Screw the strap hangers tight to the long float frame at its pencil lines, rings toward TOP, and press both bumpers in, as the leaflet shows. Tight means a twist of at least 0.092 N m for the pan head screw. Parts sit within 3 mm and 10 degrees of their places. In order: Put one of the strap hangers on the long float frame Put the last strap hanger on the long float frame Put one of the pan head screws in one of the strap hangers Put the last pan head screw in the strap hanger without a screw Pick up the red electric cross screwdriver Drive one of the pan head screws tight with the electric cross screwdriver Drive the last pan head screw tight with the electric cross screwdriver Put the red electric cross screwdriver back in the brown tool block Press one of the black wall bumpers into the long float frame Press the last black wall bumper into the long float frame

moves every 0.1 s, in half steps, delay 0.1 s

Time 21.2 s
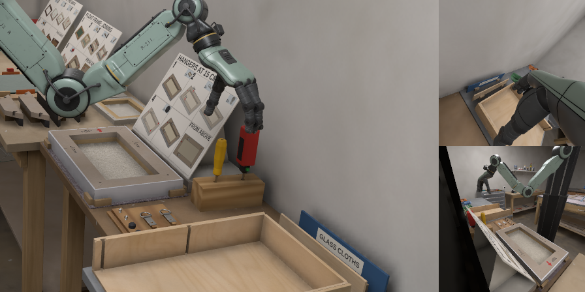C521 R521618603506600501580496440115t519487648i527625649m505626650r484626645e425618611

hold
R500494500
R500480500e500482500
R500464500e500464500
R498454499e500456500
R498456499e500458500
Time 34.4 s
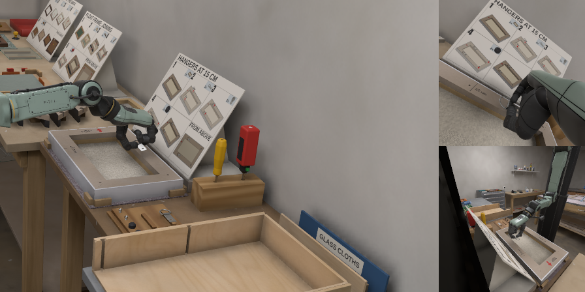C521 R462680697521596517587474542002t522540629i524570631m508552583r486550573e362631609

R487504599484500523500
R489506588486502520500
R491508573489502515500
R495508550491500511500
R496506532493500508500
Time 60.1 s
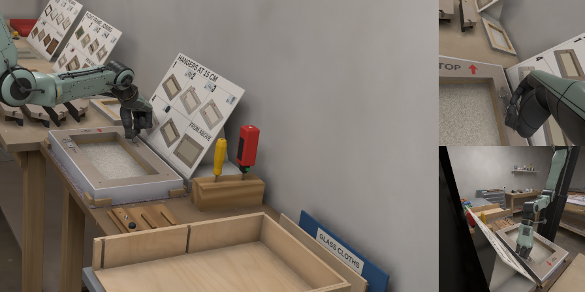C521 R454685724512599496531500595000t522544629i525566631m508553584r486549575e384623633

R500488500
R498480499
R497476498i500499500
R497484498
R498494499
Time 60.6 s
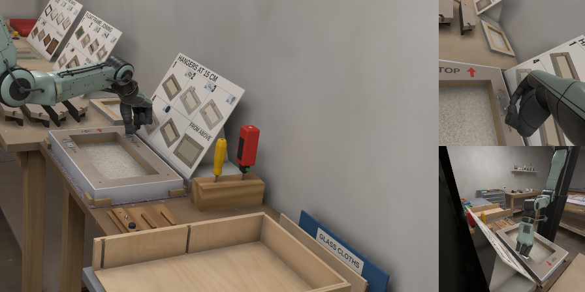C521 R453681724512599496531500595000t522546628i525564630m508553584r486549575e383624633

Ri500499500
hold
hold
R501492482501502498500t501506497i501494497
R501484462503506495500t502513494i503488493m500500498r500500498
R502482441506512494500t503518490i504483489m500500496r500501497
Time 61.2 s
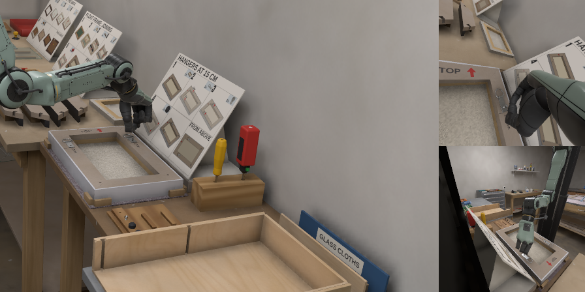C521 R454679720514599497533498594000t522548627i525562630m508553583r486549574e381625629

R504484424507514492500t503520488i504481487m500500497
R506488409508516491500t503515491i503488491m500500501r500500501
R505492399509518489500t501506497i501497498m499501504r500498505
R505498395509520489500t500496500i499507501m499500505r500498507
R505502395507520488500t500498501i499505502m500501505
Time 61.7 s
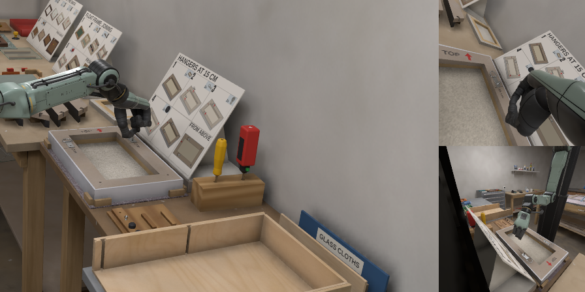C521 R456675698521598502545488588000t522548628i526562629m508553583r486549576e370630615

R505504395504520489500t500495501i499507501m500500503r500500503
R505506395502520492500t500498501i499503501m500500503
R507508396499520495500t500496500i499504500
R508508397497520498500t500498500i500501500
R508510397496520500500t500497500i500503500m500499501
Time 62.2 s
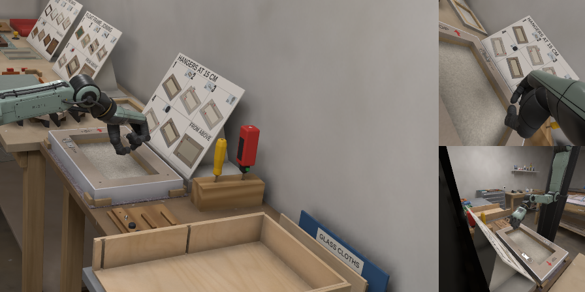C521 R459677667528596501561481577000t522543628i524570631m508553589r486548580e350630602

R508512397495520501500i500501500
R508514397494520503500t500497500i499502500
R511514396492520507500t500499500
R510518398492520509500t500498500i500502500
R510518398492520509500
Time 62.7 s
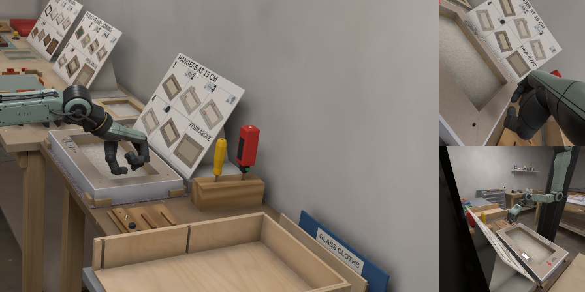C521 R461680641524597493573486566003t522540628i524572631m508552589r486548580e345630602

R510520398491520511500i500501500
R510522402494520510500
R508522413495518509500
R507520428494514506500
R505516447495510504500
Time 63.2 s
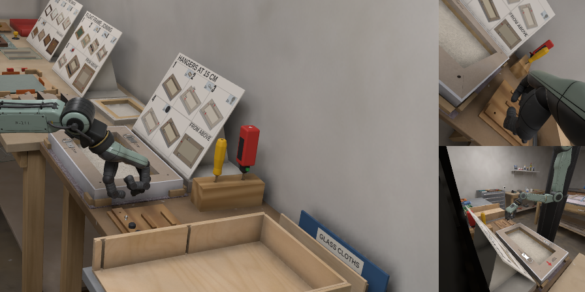C521 R464685615514598486585496553005t522539628i524574631m508552589r486548580e346630605

R504512465498508503500
R503506483
R501502494497502501500
hold
hold
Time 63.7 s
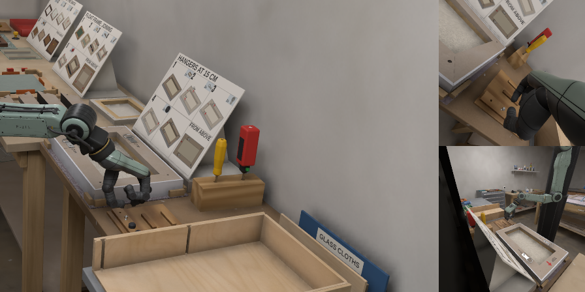C521 R465687609511598484587498549005t522539628i524574631m508552589r486548580e348630606

R500500500
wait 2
R500512500
R500524500
R500526500
R500524500
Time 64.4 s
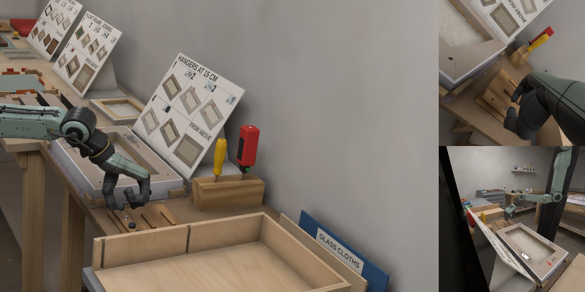C521 R465691608511598483587498549005t522539628i524574631m508552589r486548580e349630606

R500520500
R500514500
hold
hold
Rt500502501i500498500
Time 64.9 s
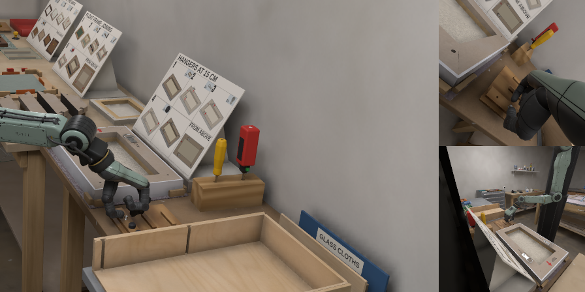C521 R465695608511598483587498549005t522539628i524574631m508552589r486548580e349630606

Rt500505500i500495500
Rt500505500
Rt500504500i501495500
Rt500503500i501495500
Rt500503500i501495500
Rt500499500i500498500
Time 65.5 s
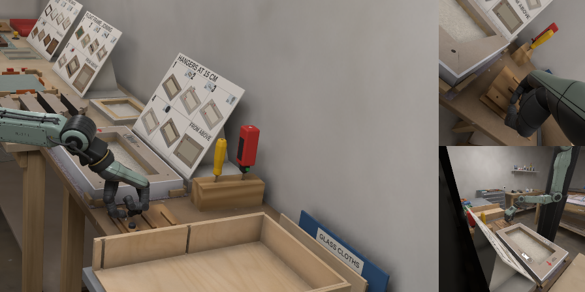C521 R465695608511598483587498549000t522545629i525567631m508552589r486548580e349630606

Rt500501499i500498499m500500499r500500499
Ri500499498m500500497r500500497
Rt500503499i500498499m500500497r500500496
Rm500500497
Rt501503499m500500497r500501498
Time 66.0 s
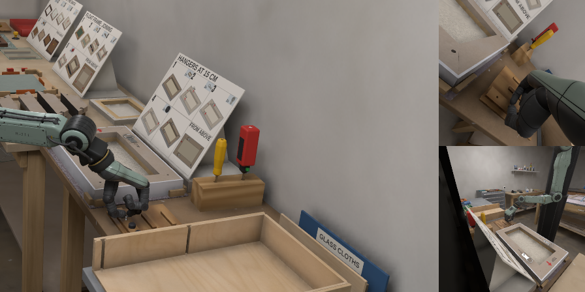C521 R465695608511598483587498549000t522544629i525566631m508552587r486548577e349630606

hold
hold
hold
hold
hold
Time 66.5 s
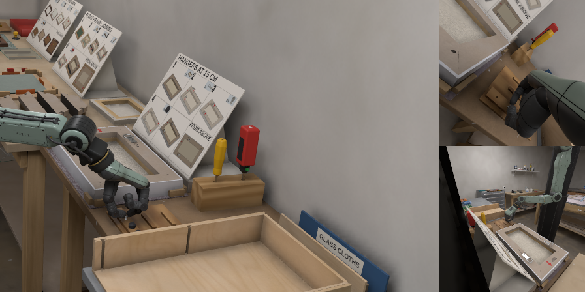C521 R465694608511598483587498549000t522544629i525566631m508552584r486549575e349630606

R500494500
R500488500
R500480500
R500474500
R500474500
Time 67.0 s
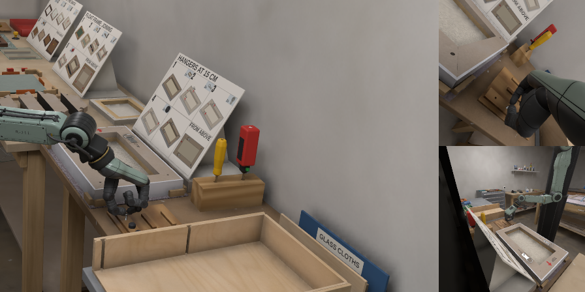C521 R465691608512598483587498549000t522544629i525566631m508552584r486549575e348630606

R500480500
R500490500
hold
hold
R494490515
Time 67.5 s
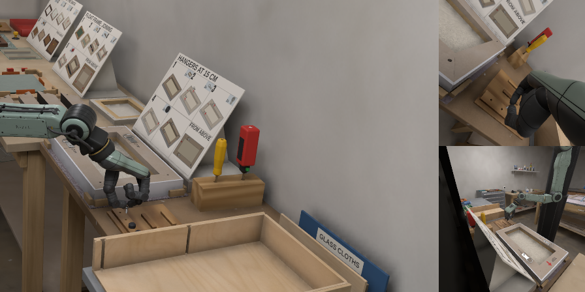C521 R465688608511598483587498549000t522544629i525566631m508552584r486549575e348630606

R487482531
R481478549502500501500
R478476566
R475476580
R472480590
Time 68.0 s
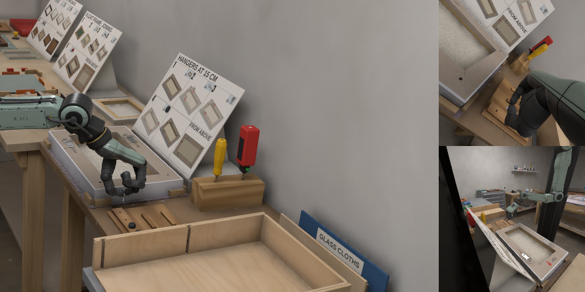C521 R461683619511598484587498549000t522544629i525566631m508552584r486549575e344630605

R472482597
R472486597
R471490599
R469490598504500500500
R468492597
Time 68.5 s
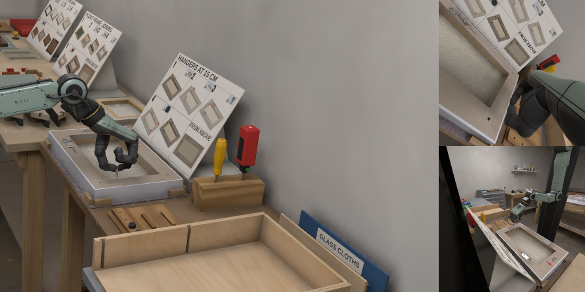C521 R452679645511598483587498549000t522544629i525566631m508552584r486549575e344630599

R468494597
R463496596
R460498594
R456498593
R453500591
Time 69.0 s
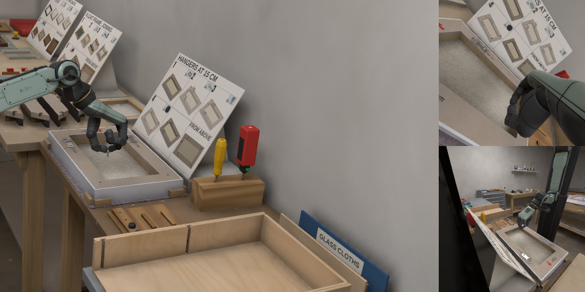C521 R441677671512598485587497549000t522544629i525566631m508552584r486549575e352630599

R446502587
R440502581503500502500
R432504571
R425506559
R426506541501498503500
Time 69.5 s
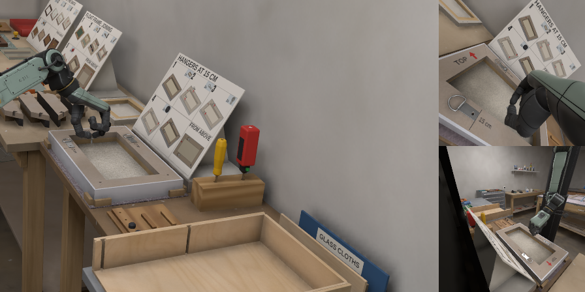C521 R424677694511598486588497548000t522544629i525566631m508552584r486549575e358631606

R436506523
R458510508
R481514501
R494510499
R498504499
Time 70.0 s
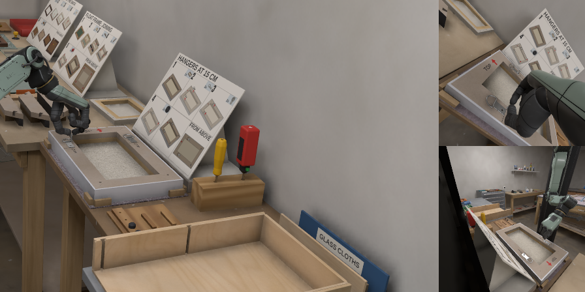C521 R410680699511598486587497549000t522544629i525566631m508552584r486549575e358631606

R498502499502500501500
hold
hold
hold
hold
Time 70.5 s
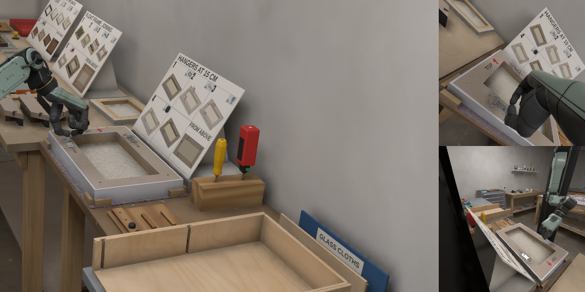C521 R409680699510599487587497549000t522544629i525566631m508552584r486549575e358631605

R500508500503500502500
R501516498506500501500
R502516497
R503512499
R504508500
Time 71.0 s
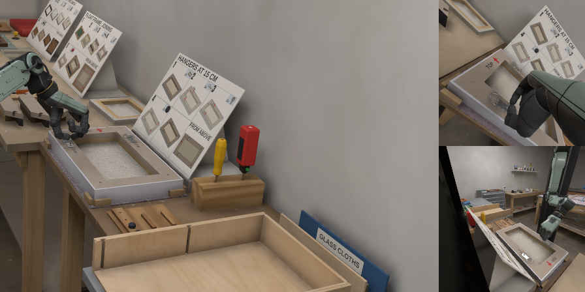C521 R410684699510599489587497549000t522544629i525566631m508552584r486549575e357631604

R503508499
R500506500
R500504500
hold
hold
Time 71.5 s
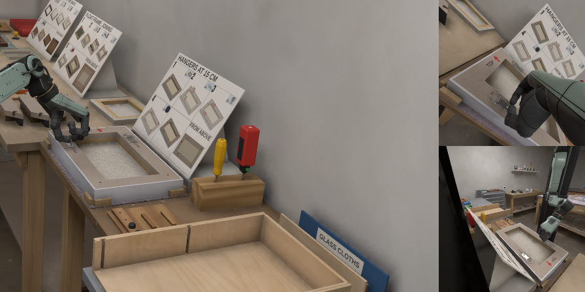C521 R410685699510599489587497549000t522544629i525565631m508552584r486549575e357631603

R501500503
R499496502
R500492500
R500488500
R499474502i500498499r500500499
R496462502
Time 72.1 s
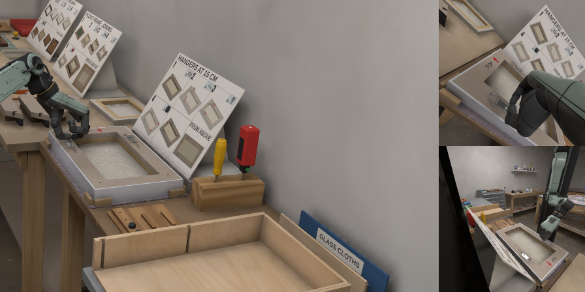C521 R410683699510599489587497549000t523546628i525564630m508552584r486549575e357631603

R496470502
R497486501
R500496500
hold
hold
Rt500500501i500501502
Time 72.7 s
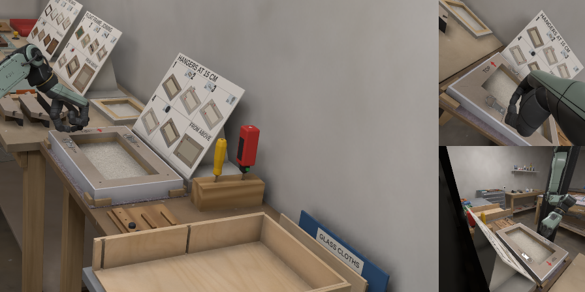C521 R410677699510599489587497549000t523547628i525564630m508552584r486549574e357631604

Rt500491510i498513513m499500512
Rt499471520i498534520m498512541r500500502
Rt499456519i501548516m498544560r500499504
Rt498457508i506543504m500570548r500499505
Rt499471500i507524498m502559522
Rt498484497i505510497m502527504
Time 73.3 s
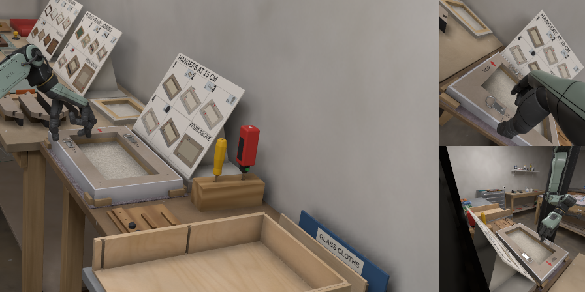C521 R410678699510599489587497549095t521498650i527618651m506607650r486548579e358631604

Rm501510499
hold
Ri501504499
hold
hold
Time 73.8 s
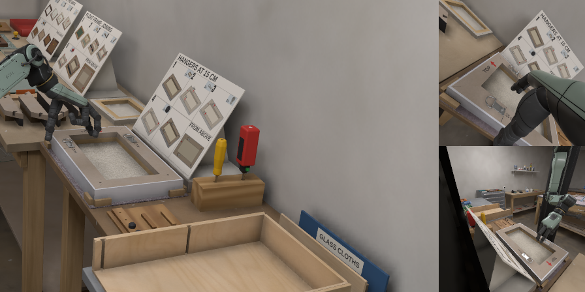C521 R410677699510599489587497549115t519487647i530622650m508625650r486548579e357631604

R512484495505500499500t500501501i501500500m500498500
R525468489509500496500t500504501i500498500
R539456481512500495500i500497500m500496500
R553450472514502492500t500505501i500500499
R567446467516502488500t500504501i500500499m500495501
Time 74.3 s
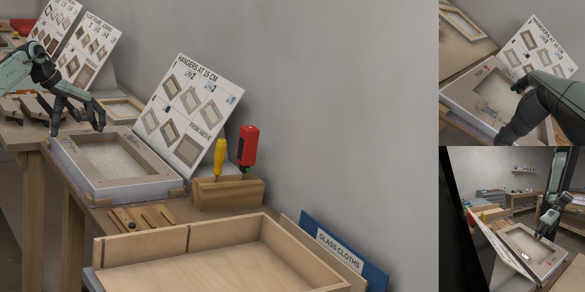C521 R415671698512599495587492549111t519491648i531618651m508623649r486548579e356631601

R576446463518500485500t500505500i500502498m500494500
R583450460516500484500t500505500i500503498
R586454459514502483500t500504500i500503498m500495500
R587458457514502480500t500505500i501500498m500495500
R587462457512502479500t500505500i501505498m500495500
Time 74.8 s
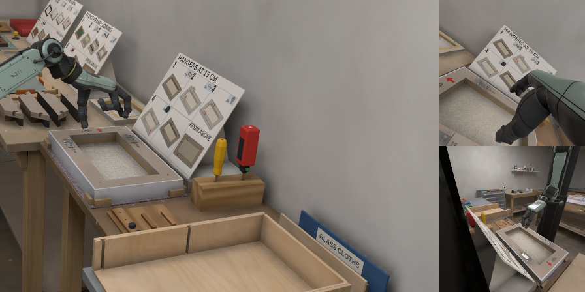C521 R437657689523597511585475545098t519498649i530613652m508615650r486548579e352630597

R588466458508502482500t500504500i500509497m500495500
R592468460503502486500t500504500m500495500
R594470461500502488500t500504500m500495500
R596472461t500505500m500495500
R596474461498502496500t500504500m501495500
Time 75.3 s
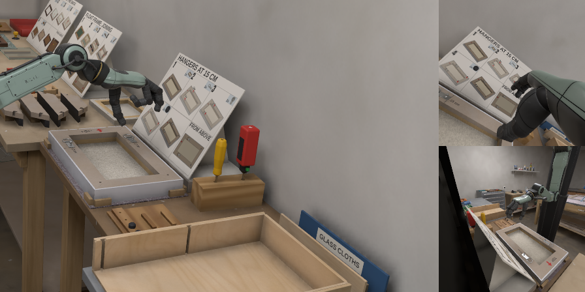C521 R462647678536592517581460542091t520505649i530622650m508607650r486548579e353631602

R597474463495502497500t500505500m501495500
R597476463495502501500t500507500m500495500
R599476464493502508500t500504500m500495500
R602478466490502513500t500506500m500495500
R603478469490502517500t500507500m500495500
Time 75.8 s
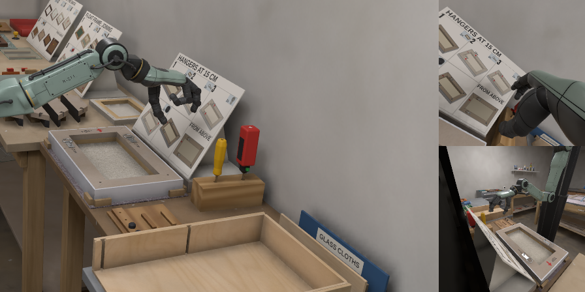C521 R493640668534593512583464544079t520513649i530623649m508598650r486548579e380628614

R602482471491502520500t500502500m500495500
R600484474493500521500t500501500m500496500
R595486478493500521500t500501500
R591488483494502519500
R586494491495502518500t500502500
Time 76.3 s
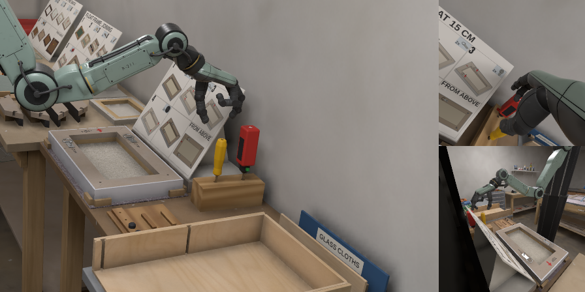C521 R517636661516599504588484545071t520517649i530623649m508592650r486548579e407617619

R577498498496500516500t500502500
R564500502498500512500
R546500503499502509500t500506499i500494501m500496499r500500499
R529500505499502506500t500498500i500497501m500499500r501500500
R511500504t499500500i500495500m500501500r500500501
